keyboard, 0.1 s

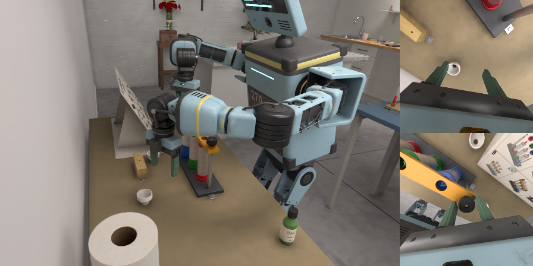R -46 413 1064, 0 100 1, -91 0 42, 43. L -93 491 728, 0 100 0, 78 0 -62, 78. Base. Camera 1513, 2 45 89, 100 -4 0

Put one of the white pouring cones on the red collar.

R> q11 L> a15 f15 s6
